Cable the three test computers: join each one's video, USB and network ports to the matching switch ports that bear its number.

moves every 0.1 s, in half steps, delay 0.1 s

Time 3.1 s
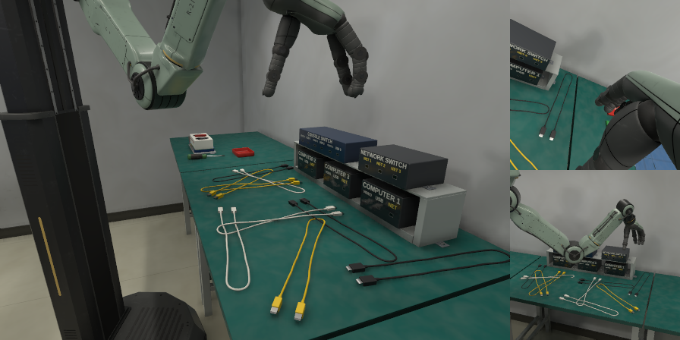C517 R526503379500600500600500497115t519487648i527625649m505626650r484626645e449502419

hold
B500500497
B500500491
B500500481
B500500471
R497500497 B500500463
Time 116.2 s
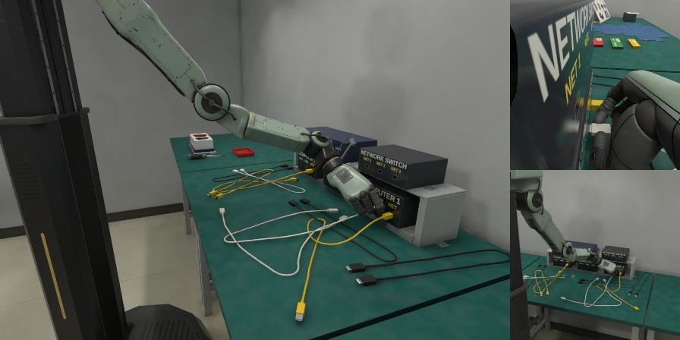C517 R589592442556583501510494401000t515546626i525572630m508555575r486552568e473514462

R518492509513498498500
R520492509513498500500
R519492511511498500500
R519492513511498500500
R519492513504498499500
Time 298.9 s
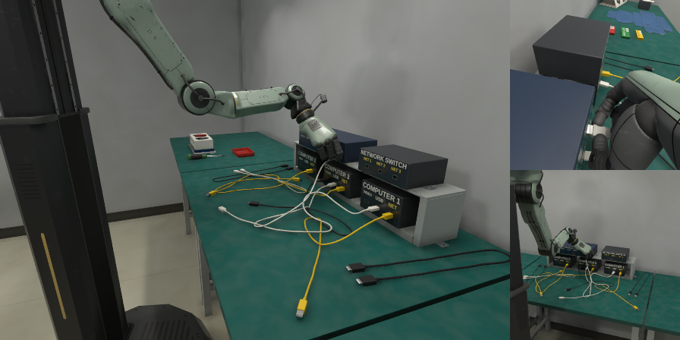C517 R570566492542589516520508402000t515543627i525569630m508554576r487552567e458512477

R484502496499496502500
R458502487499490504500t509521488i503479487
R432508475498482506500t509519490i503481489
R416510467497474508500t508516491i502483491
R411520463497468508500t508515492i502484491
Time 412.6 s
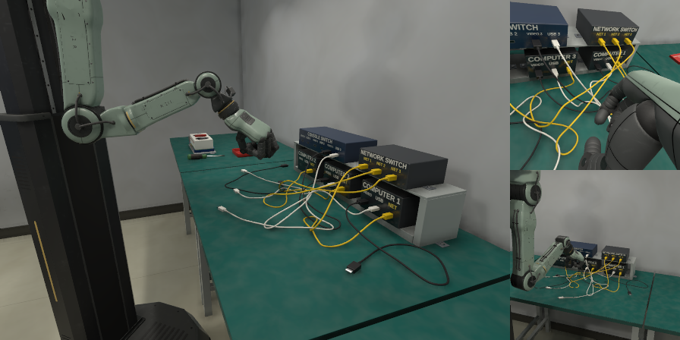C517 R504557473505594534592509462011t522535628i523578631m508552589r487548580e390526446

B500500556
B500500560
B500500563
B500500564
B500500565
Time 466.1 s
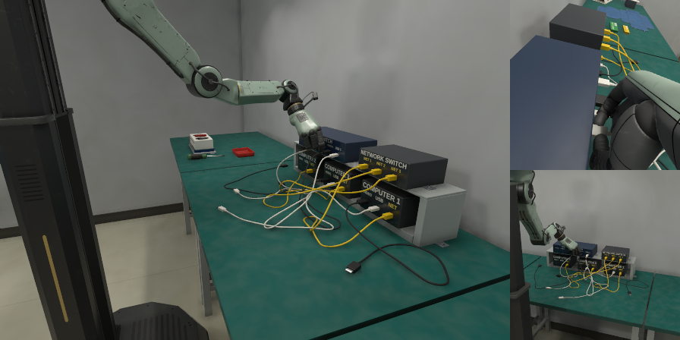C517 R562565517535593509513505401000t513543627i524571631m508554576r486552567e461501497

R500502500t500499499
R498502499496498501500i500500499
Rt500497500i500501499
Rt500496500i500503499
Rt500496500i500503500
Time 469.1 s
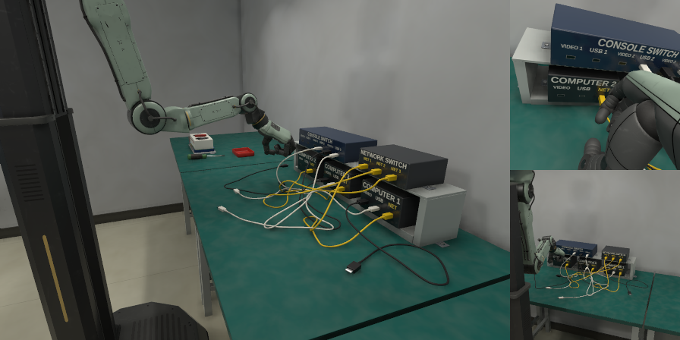C517 R525575535500594533600503491014t522533628i523579630m508552590r486548580e421525472

R508548477499460502500
R514548467502466501500
R520544456502474501500
R519534454500482500500
R514522461
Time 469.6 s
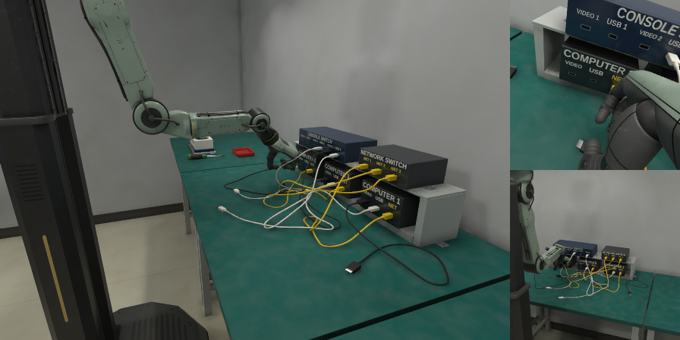C517 R528587527489594531597504523014t522533628i523579630m508552590r486548580e425524469

R508512473
hold
R501502498
hold
Rr501500500
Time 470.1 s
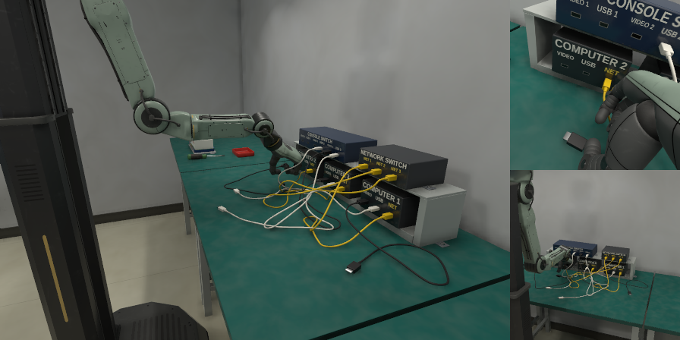C517 R530590522488594531597504525014t522533628i523579630m508552590r486548580e426524468

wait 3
R497500501
Rr499500500
R500500500
hold
hold
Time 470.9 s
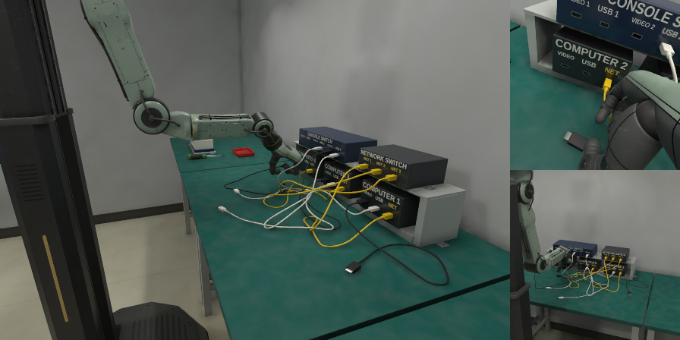C517 R529590522488594531597504525014t522533628i523579630m508552590r486548580e426524468

R499510504500502500500
R497520508500504500500
R496534511500508500500
R494542515500510500500
R496542511
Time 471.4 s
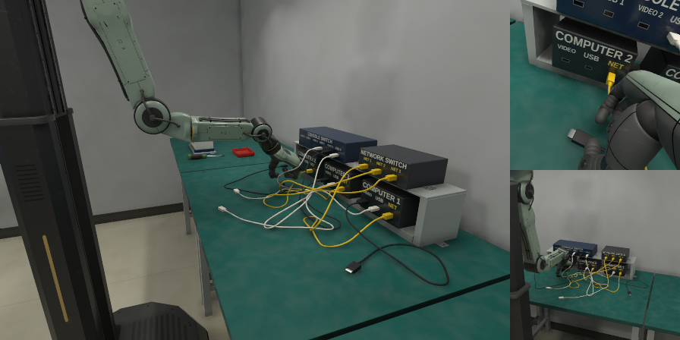C517 R529595524490595531598504521014t522533628i523579630m508552590r486548580e426524469

R499536504501504498500
R499528502
R498520499
R498512499
Ri500501500
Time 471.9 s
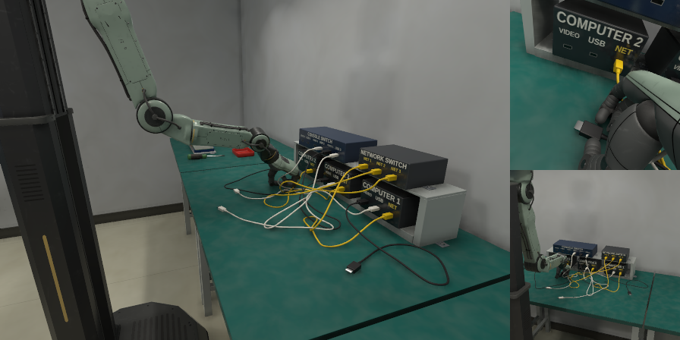C517 R529603525492595531598503518013t522533628i523579630m508552590r486549580e427524470

Rr501500500
R499506497i499501501
hold
Rt500501500i500500501
Rt500504501i500497501
Ri500496501
Rt500504500
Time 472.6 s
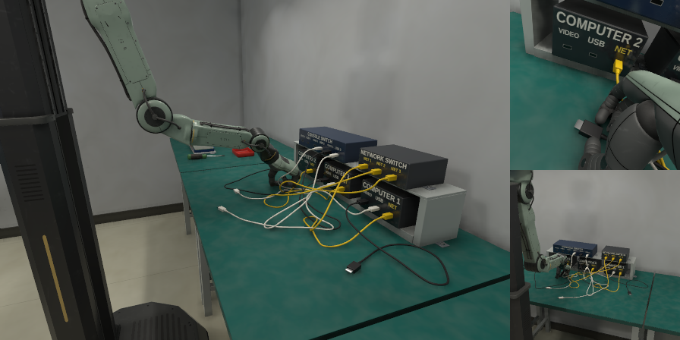C517 R529603525492595531598502518010t522535629i523577630m508552590r487549580e427524470

Ri501495500
Ri501495500
R496506501t500498500i500499500
Rt500508496i501492496m500500498r499500498
R496506501501500503500t502519491i503483490m500500496r500500496
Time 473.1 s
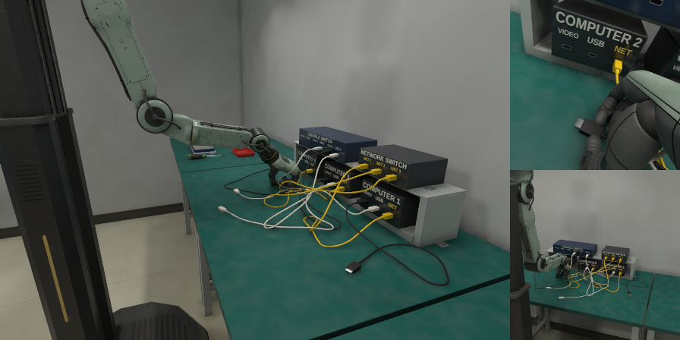C517 R529603525492595531598502518007t522537628i524574630m508552590r487549580e428524470

Rt503526486i505476485
Ri505476486m500500496r500500496
Rm500500496r500500497
Rt503525486m500500496r500500497
Rt503526486i505475485m500500496r500501497
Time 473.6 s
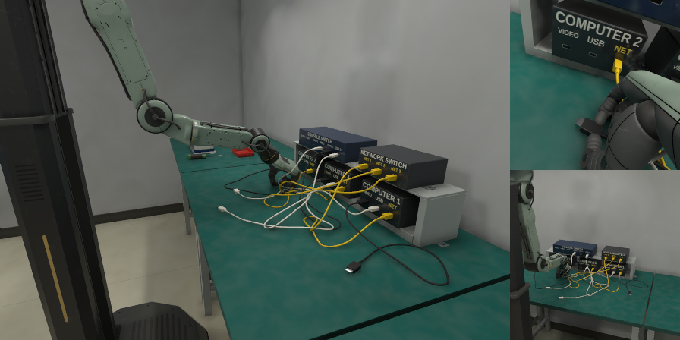C517 R529603525492594532598503518004t523539628i524572630m508552583r487549574e428524470

hold
Rt503526485m500500496r500501497
hold
Rm500501497r500501497
hold
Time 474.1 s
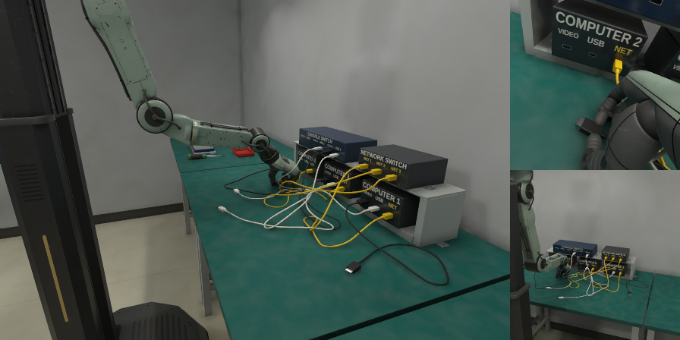C517 R529603525492594532598503518004t523539628i524572630m508552577r487550570e428524470

R496504501t503525486m500502499r500501498
R496486505t503523487i505477486
R493464512499502502500t502522488i504478487
R492440521500514500500t502519490i504481489m500500499r500501499
R489428524500528500500t501515493i503485492m500500498r500501498
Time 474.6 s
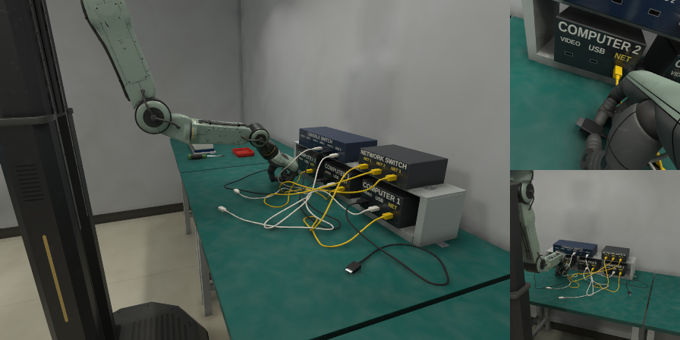C517 R528597527492594532599503516005t523539628i525572631m508554576r487552568e426524470

R489426524500534500500m500500499r500501499
R492434521500540500500t502517492i503483491
R496440516500544500500t503519491i503481490m500500501r500499501
R502444507500548500500t503519490i503480489
R506450500500550500500i504481489
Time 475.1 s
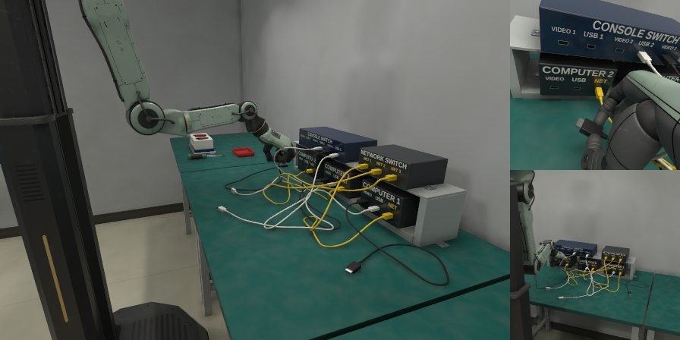C517 R526579532504594533598503479005t522539629i524572631m508554575r487552567e420525471

R511454493501552498500
R514458490499554497500
R517462489499554497500
R517466489499554497500
R521470489498554499500
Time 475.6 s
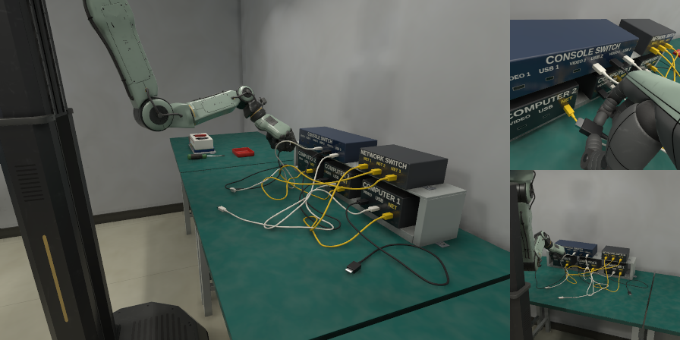C517 R530567529522594527575501434005t522539629i524572631m508554575r487552567e424523477

R526476488498554499500
R530486488496554499500
R537496486496552499500
R545502489496544499500
R549508494498532499500
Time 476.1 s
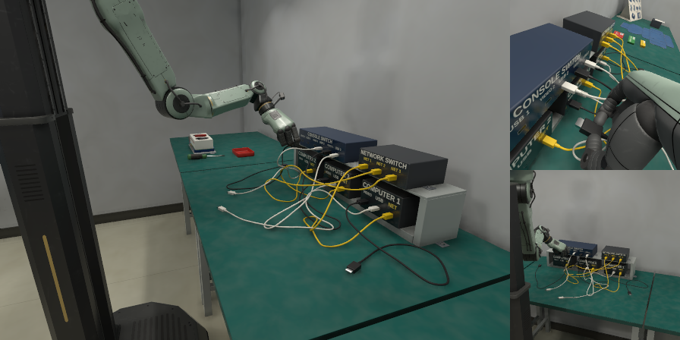C517 R539563525534593511534499406005t522539629i524572631m508554575r487552567e438517490

R545510499498518499500
R535510502
R518506502
R504502499
Rt502516492i503484491
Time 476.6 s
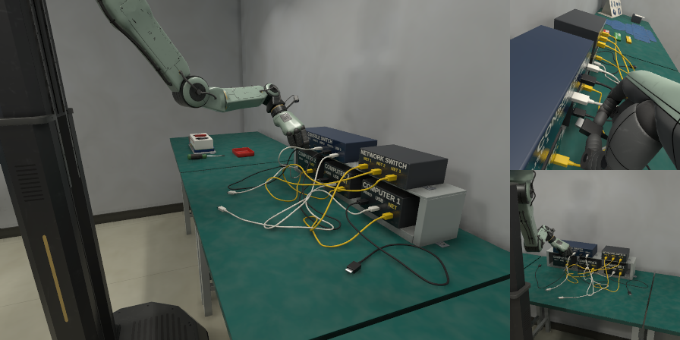C517 R548566525536593506523497403005t522539629i524572631m508554575r487552567e450508498

Rt501512495i502488494m500500499r500501499
Rt501509496i502490495
hold
Rm500500501r500500501
hold
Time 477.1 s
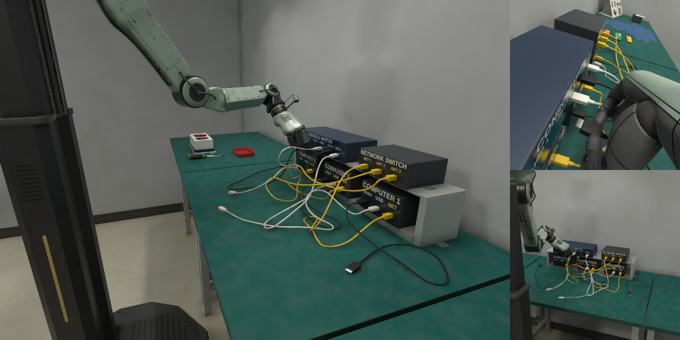C517 R548566525536593506523498403005t522539629i524572631m508554575r486552566e449508498

hold
R509498503498500506500
R516498508496500511500
R518498509496500511500t502511496i502489495
R513498505497500508500t502510496i502490495
R506496502499500504500
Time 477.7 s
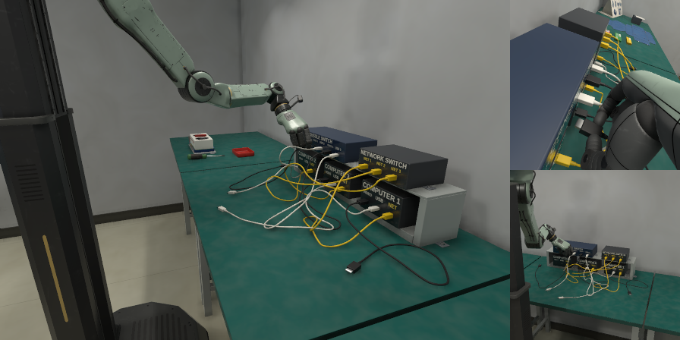C517 R551566526530595504523497403005t522539629i524572631m508554576r486552567e455504501

R500498500
hold
hold
R503500503
R507500505
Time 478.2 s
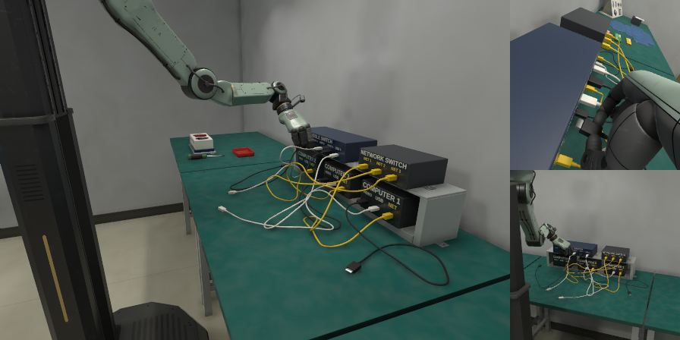C517 R552565526528596503523496403006t522539629i524572631m508554576r486552567e456502502

R509498505
R508500503
R509500503
R511498504501500498500
Rt502512495i502487494r500499500
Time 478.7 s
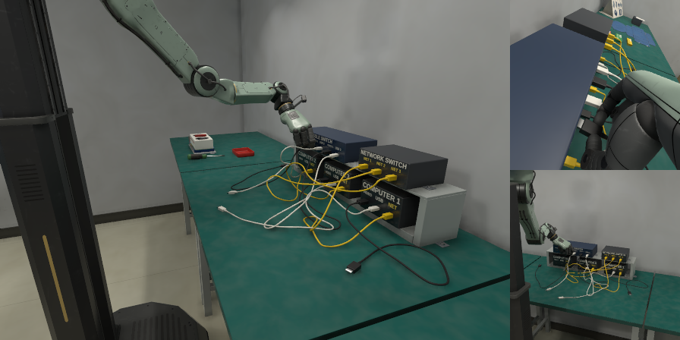C517 R554565527528596503523496403005t522539629i524572631m508554576r486552567e458500503

Rt503514494i503486493
Rt503516493i503484492
Rt503518491i503482490
R508500501t503520490i503481489
R506500500501500503500
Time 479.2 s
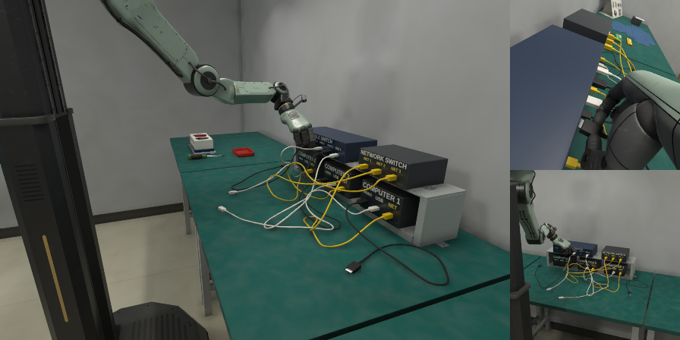C517 R554565527529596503523496403005t522539629i525572631m508554576r487552567e458500503

R503498499501500504500
R503498499500500506500
R503498499499502508500
R504498499500502506500
R506500500
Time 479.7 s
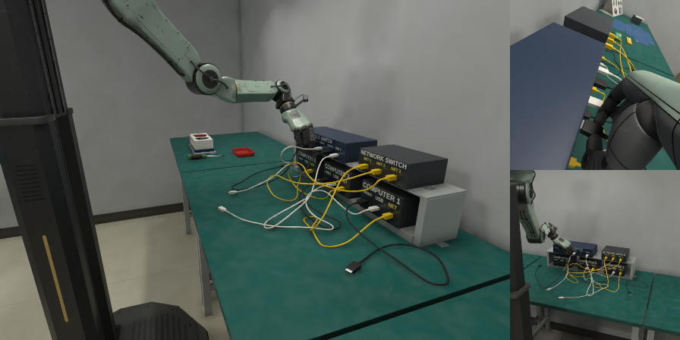C517 R554565527525597503522497403005t521539629i524572631m508554576r486552567e460498504

R508498501502502501500
R510498502
hold
R510500502500500500500
hold
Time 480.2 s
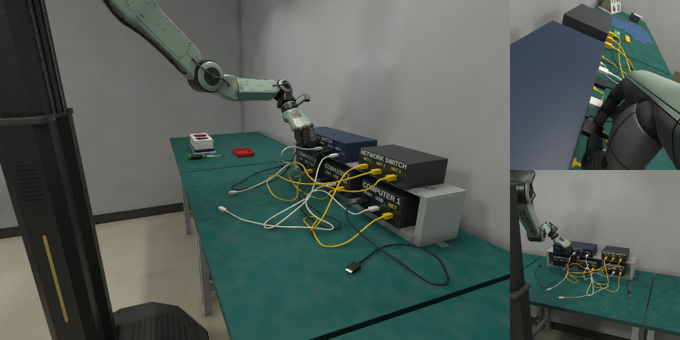C517 R554565527524597503521498402005t521539629i524572631m508554576r486552567e462497504

hold
R510500502502502501500t505523488i505478487
R511500500504504499500t506526485i506475484
R513500500505504498500t506527484i506474483
R515500501505506498500
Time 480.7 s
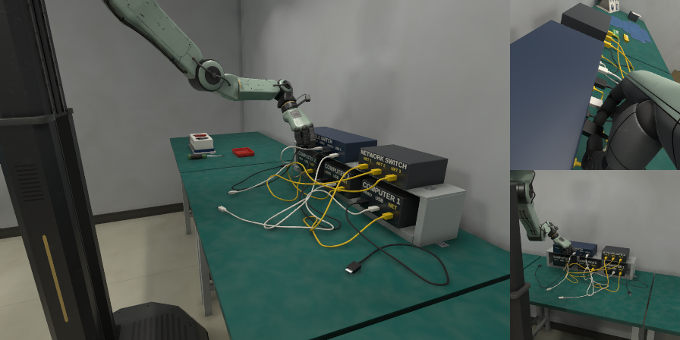C517 R554565527524597503519499402005t521539629i524572631m508554576r486552567e462496505

R518498502507506498500
R520496503505504498500
R522498504505504498500
R524498505505504498500
R524498505503504497500t506526485
